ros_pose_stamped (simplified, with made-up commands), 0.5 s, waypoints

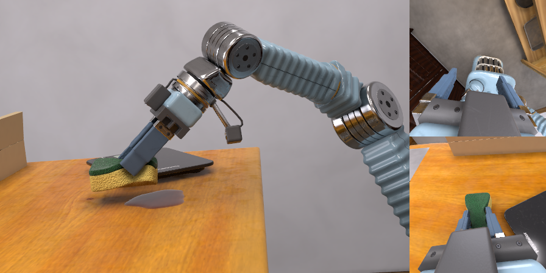R 549 -463 976, 64 -37 -67, -50 -87 0, 36. L 424 202 948, 0 0 -100, 0 -100 0, 94. Camera 1046 302 1146, -63 -76 -16, -76 65 -8
right_pose: {position: {x: 0.5488, y: -0.4634, z: 0.9760}, orientation: {x: 0.883, y: -0.236, z: 0.391, w: 0.104}}
right_gripper: {position: 0.0365}
left_pose: {position: {x: 0.4245, y: 0.2023, z: 0.9479}, orientation: {x: -1.000, y: 0.000, z: 0.001, w: 0.000}}
left_gripper: {position: 0.0940}

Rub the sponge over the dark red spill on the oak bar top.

right_pose: {position: {x: 0.5394, y: -0.4486, z: 0.9750}, orientation: {x: 0.897, y: -0.185, z: 0.392, w: 0.081}}
right_gripper: {position: 0.0337}
left_pose: {position: {x: 0.4245, y: 0.2027, z: 0.9478}, orientation: {x: -1.000, y: 0.000, z: 0.000, w: 0.000}}
